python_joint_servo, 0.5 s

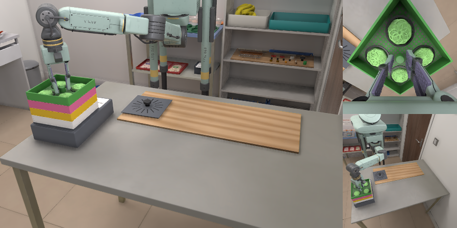R joints -1 109 87 62 74 101 -99, 755 -326 195, 0 0 -100, 58 -82 0, 30. Torso joints 618. Base. Camera 1719 247 656, -86 -16 -49, -17 99 -2
arm.servo_j([-0.022, 1.911, 1.515, 1.087, 1.295, 1.770, -1.721])
arm.gripper.move(0.030)
torso.move(0.618)
base.move(0.000, 0.000, 0.000)

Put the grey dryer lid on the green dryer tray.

arm.servo_j([-0.092, 2.000, 1.448, 1.144, 1.228, 1.848, -1.745])
arm.gripper.move(0.046)
